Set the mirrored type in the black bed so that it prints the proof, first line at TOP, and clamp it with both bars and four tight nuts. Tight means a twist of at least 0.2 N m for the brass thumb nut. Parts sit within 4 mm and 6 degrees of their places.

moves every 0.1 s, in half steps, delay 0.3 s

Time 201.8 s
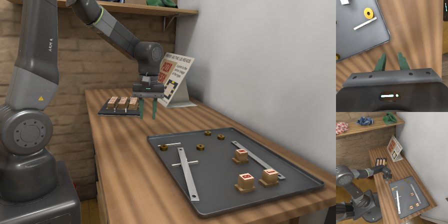C517 R492567446500600500400500491034e431450409

R565500412498498499500
R565500412
R564500415
R554504425
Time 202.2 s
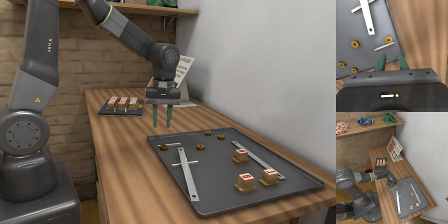C517 R504567430500600500400500491034e437451405

R539510448
R524514470
R509508487
hold
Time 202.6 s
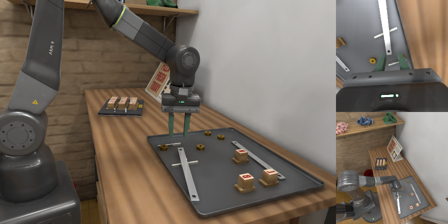C517 R516568413500600500400500490034e445453402

hold
hold
R496520501
R494542501500498500500
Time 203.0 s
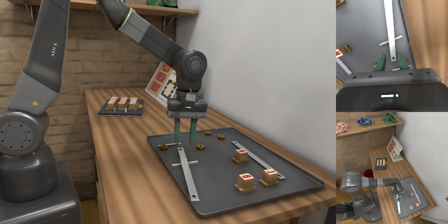C517 R519570410500600500400500490034e447453402

R496546501
R498538500
R498530500
R498522500
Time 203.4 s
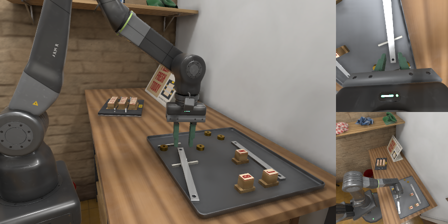C517 R518576411500600499401500490034e450455404

R498512500
hold
hold
R498498499500500500466
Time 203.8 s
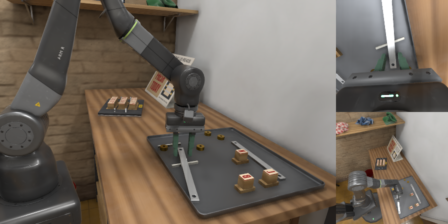C517 R518582411500600499401500490034e454457405

hold
hold
hold
hold
hold
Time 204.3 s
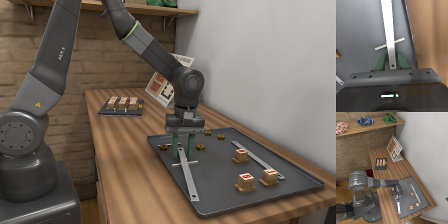C517 R518582411500600499401500490022e454457405

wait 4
R500500500
hold
hold
hold
R498480499
R498460500
R494438508
R487430524
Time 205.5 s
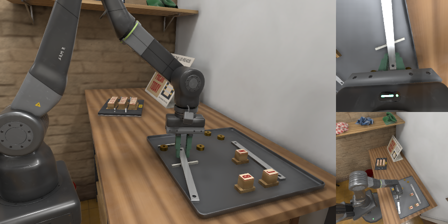C517 R518582411500600499401500490019e453456405

R472450556
R459478588
R453494604
R453498606500502500500
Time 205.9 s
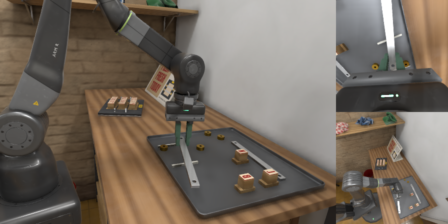C517 R517569414500600500401500490019e444453404

R453500604
R451500604
R451500604500500500500
R453500606498500500500
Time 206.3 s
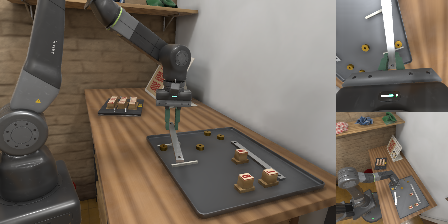C517 R506568439500600499400500491019e439452410

R453500606
R453500604500502500500
R453500604500502500500
R453500606
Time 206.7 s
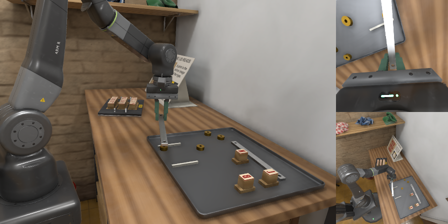C517 R497568458500600498400500491019e436454419

R453500606
R453498604500502500500
R453498604498502500500
R453500604
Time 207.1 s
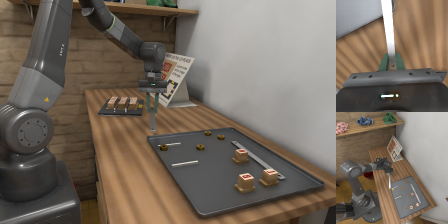C517 R487568481500600497400500492019e434457429

R455500603
R454498601
R452498602500502500500
R452498602
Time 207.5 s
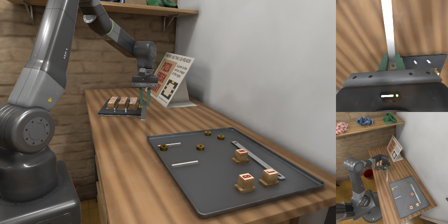C517 R477568504500600496400500493019e432463442

R454498601
R454498601500500500500
R454498601
R454500599500502500500
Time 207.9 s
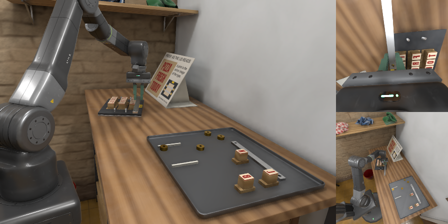C517 R466568529500600495400500494019e428471456

R458502590
R465508576500500500500
R478518546
R491524521
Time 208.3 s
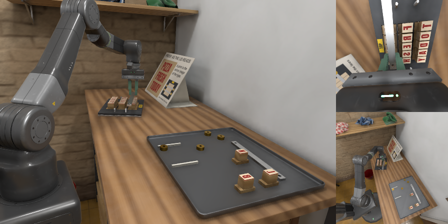C517 R456569551501600495400500495019e425484470

R497514505
hold
hold
hold
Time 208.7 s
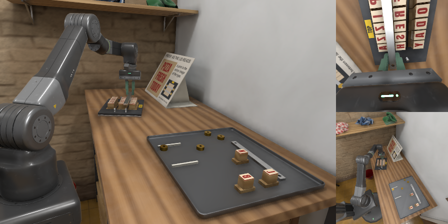C517 R453572558500600495400500494019e424491476

hold
hold
R501498496
hold
R501496496
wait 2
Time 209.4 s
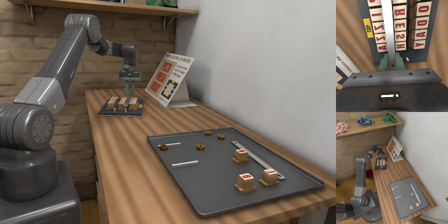C517 R453573557500600495400500494019e424491476

R499498496
hold
R497500497
R498504499
R498506499
R500508498
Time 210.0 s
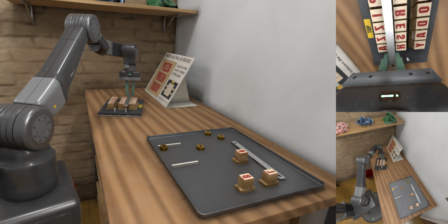C517 R453573557500600495400500494019e424490475

R499508496
R500510498
R500508498
R499508496
